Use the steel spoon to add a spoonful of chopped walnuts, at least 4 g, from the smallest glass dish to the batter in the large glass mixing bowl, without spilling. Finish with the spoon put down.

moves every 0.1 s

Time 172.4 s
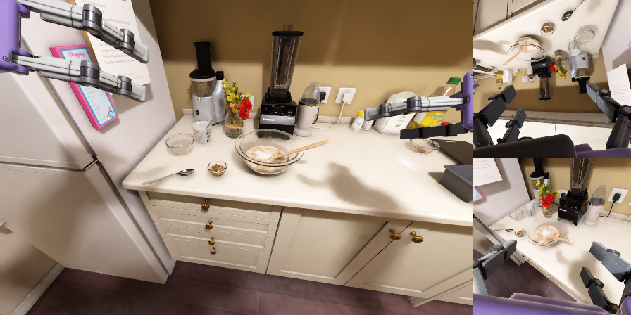C538 R575534330457554573591527533128e636549225 L451512322540554574409514539128e365537266

L500500500500500500497
L500503502499501501500
L499509504499502503487
L497518509497504507500
L495528514495507511477
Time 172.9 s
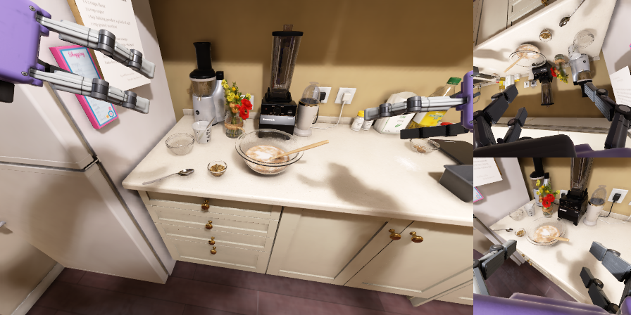C538 R575534330457554573591527533128e636549225 L450517324540558571410510542124e365538266

L495534517494509512500
L494536518494509513486
L494537518494509514500
L494537518494509514487
L494536519494509514500
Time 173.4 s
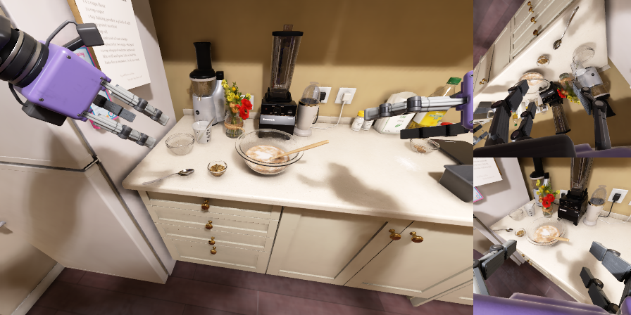C538 R575534330458554573591527533128e636549225 L447539335533577555420492559085e365537265

L495536519493509514487
L495536518494509514500
L494535517494509513500e505475506
L493535517494509513490e509495519
L493535519494509513500
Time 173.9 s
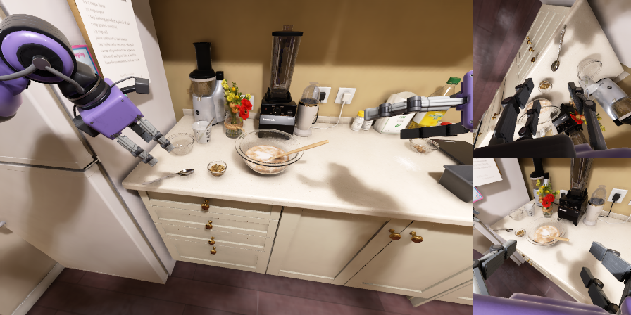C538 R575534330458554573591526533128e636549226 L443559345519590540436480574065e367526269

L495536520494509513488
L495536519494509514500
L495536518495509514487
L494536518495509514500
L494535518494509514488
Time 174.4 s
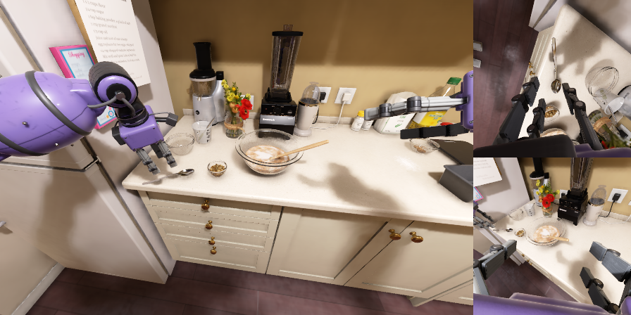C538 R575534330458554573591526533128e636549225 L440578355502596528455476586044e376540285

L494534518494508513500
L495528515496507511495
L497519510498505508500
L499510505499503504500
L499503502
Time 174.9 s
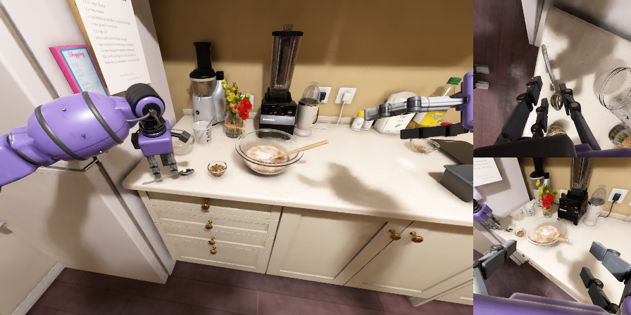C538 R575534330458554573591527533128e636549225 L438591362488597521470476592032e384546294

hold
hold
hold
L498504501498500499496
L495509503496500497500
L492515505493500495500
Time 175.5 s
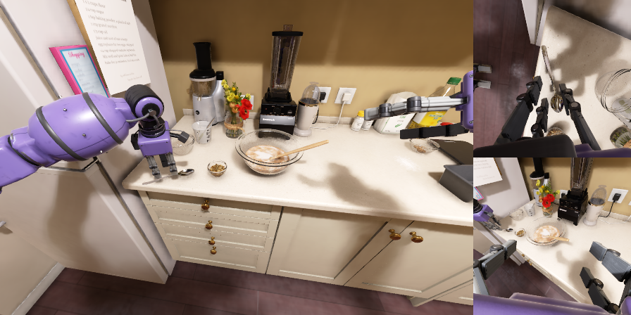C538 R575534330457554573590527533128e636549225 L437593362489597519470478593032e384547293

L490519506492501494500
L492520505493501495500
L495518503496500497500
L498514502
L499510501
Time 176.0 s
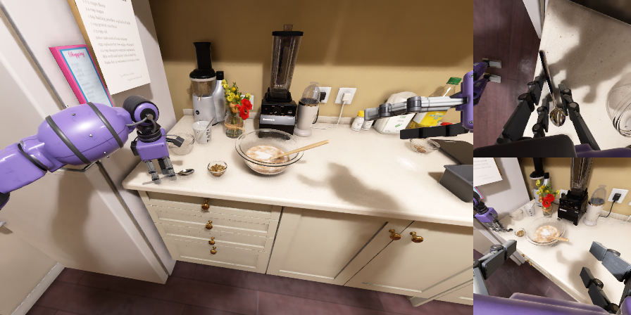C538 R575534330457554572591527533128e636549225 L434603365497600508469491595028e384551293

L500505500
hold
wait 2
L501502499500500500472
hold
hold
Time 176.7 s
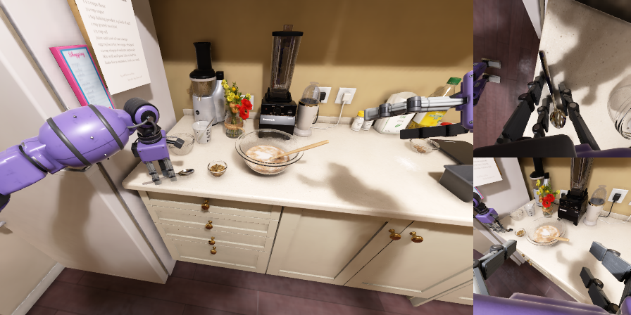C538 R575534330457554573591527533128e636549225 L434604365497600508469491595028e384551293

hold
hold
hold
L500500500
hold
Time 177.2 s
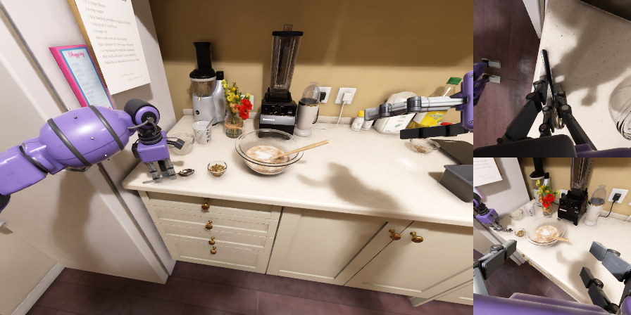C538 R575534330457554572591527533128e636549225 L434605365497600508469491595008e384552293

L500498500
L501492501501501502500
L503485502502503504500
L506477505502506508500
L507471508502508512500
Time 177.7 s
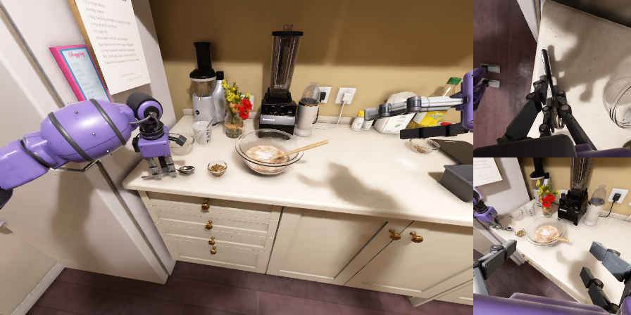C538 R575534330458554573591526533128e636549225 L435598366491599511474487596008e386549296

L509474510501510513500
L509478512499512513500e521486521
L510481512498512513500e521482520
L511481512499511513500e522481519
L512483510499511513500e521480517
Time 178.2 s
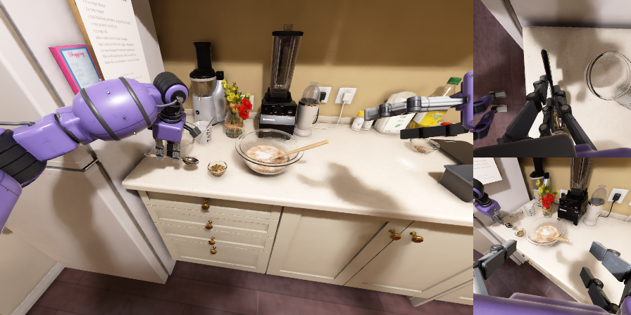C538 R575534330458554573591526533128e636549225 L440586372469594515499484599008e398541307

L513484510499512513500e521479515
L515485510500512513500e523480515
L516485510501511513500e522480513
L517487508501511514500e523482512
L518487508501511514500e524482511
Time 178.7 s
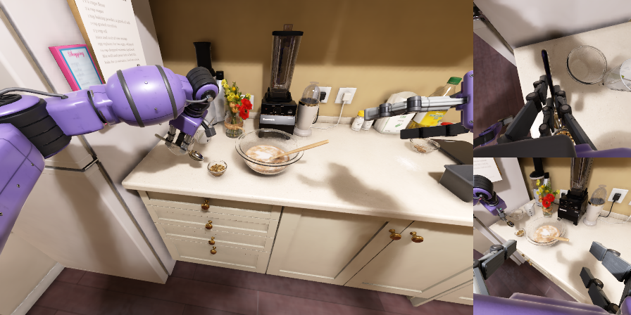C538 R575534330458554573591527533128e636549225 L449577377449583524525488596008e411529315

L519489507502511513500e524482510
L520491506502511513500e523482508
L521492505503511513500e525483508
L521493504503511513500e525485507
L522494503503511513500e525486506
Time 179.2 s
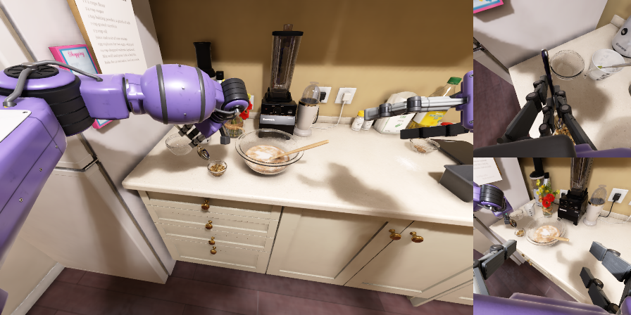C538 R575534330458554572591527533128e636549225 L460573380436566540547493588008e424520319

L522494503504510513500e527484505
L521498501504510513500e527485504
L521497501504509512500e526487503
L515499500503507509500e520491502
L510499500502505505500e513493501
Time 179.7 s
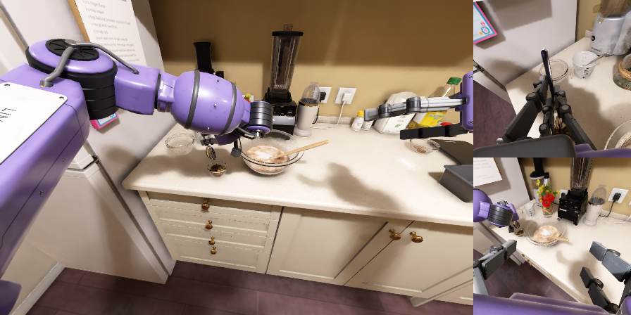C538 R575534330458554572591527533128e636549225 L471571381431547556563500578008e438513321

L504500500500502502500e506496500
hold
hold
hold
L500500500
L500501499
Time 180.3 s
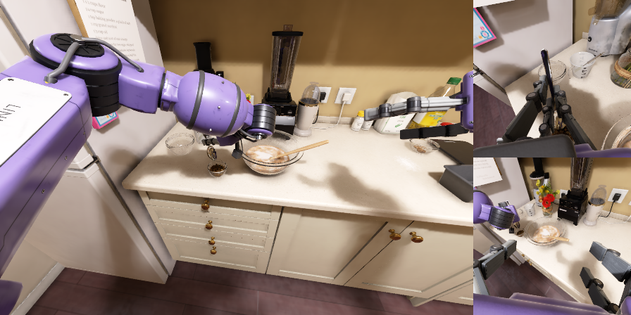C538 R575534330457554572591527533128e636549225 L472571381432545557564501577008e440512321

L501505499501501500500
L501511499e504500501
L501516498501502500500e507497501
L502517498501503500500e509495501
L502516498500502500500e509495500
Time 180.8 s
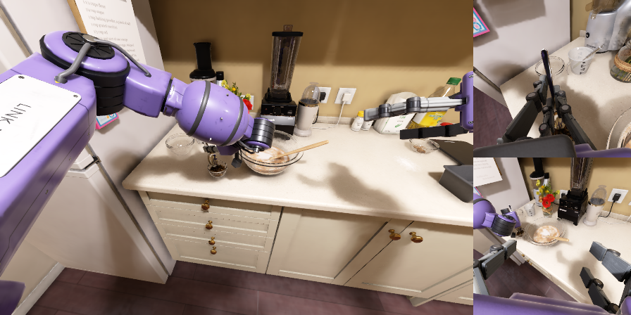C538 R575534330458554573591527533128e636549225 L473578381433544560567499575008e442511321

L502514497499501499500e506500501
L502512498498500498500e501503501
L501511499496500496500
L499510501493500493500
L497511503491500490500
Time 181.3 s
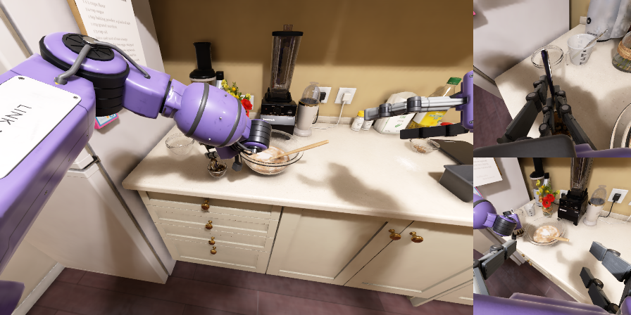C538 R575534330457554573590527533128e636549225 L473585380438554556567500574008e442512321

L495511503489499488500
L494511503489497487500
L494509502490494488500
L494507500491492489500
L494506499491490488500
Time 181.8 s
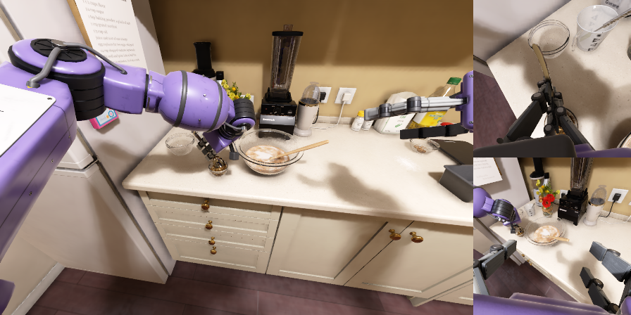C538 R575534330457554572590527533128e636549225 L470590381448577537559501581000e433513320

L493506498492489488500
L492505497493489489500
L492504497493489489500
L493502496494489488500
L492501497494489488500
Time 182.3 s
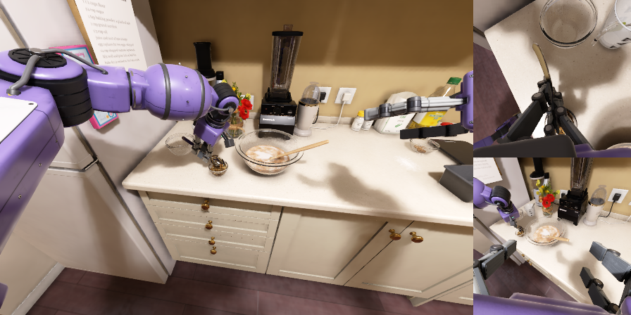C538 R575534330457554573590527533128e636549225 L466592379462591516540501592000e426516319

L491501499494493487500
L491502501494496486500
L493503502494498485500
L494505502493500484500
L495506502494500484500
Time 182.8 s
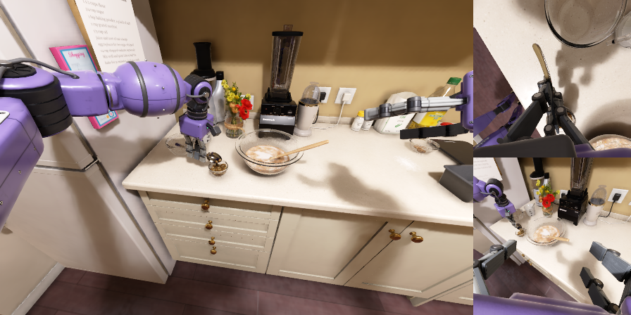C538 R575534330457554572590527533128e636549225 L462594380488599501536503593000e416519316

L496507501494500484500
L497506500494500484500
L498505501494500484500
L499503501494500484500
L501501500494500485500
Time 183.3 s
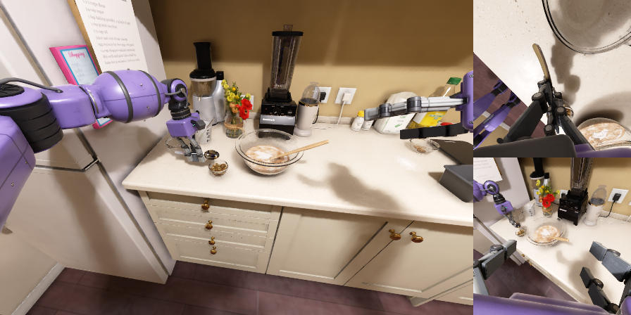C538 R575534330457554573590527533128e636549225 L461596380516598490536503593000e409526314

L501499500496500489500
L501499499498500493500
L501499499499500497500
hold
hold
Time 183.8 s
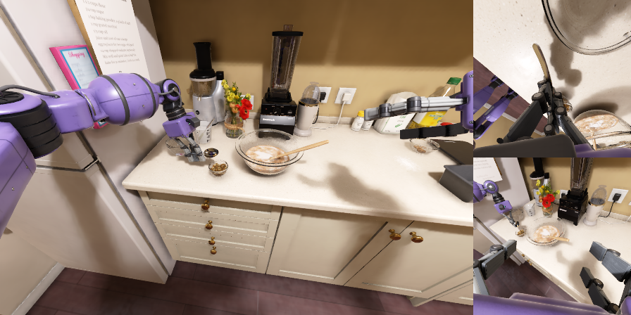C538 R575534330457554573591527533128e636549225 L461596380528595486537503593000e408529313

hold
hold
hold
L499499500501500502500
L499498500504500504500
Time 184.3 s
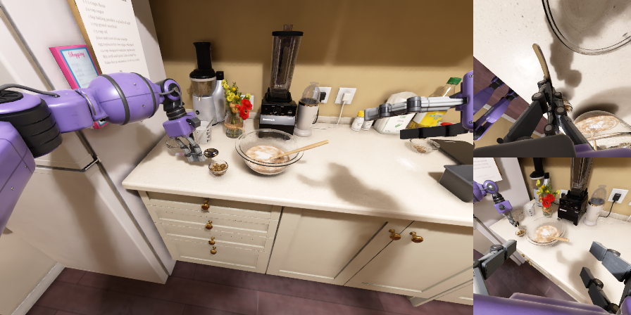C538 R575534330457554572591527533128e636549225 L461596380526596487537503593000e408528313

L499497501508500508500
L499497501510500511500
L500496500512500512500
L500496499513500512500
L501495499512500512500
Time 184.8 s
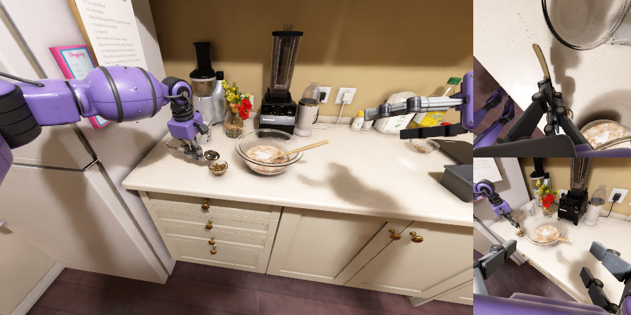C538 R575534330457554572590527533128e636549225 L460594380505600509538490592000e404522310

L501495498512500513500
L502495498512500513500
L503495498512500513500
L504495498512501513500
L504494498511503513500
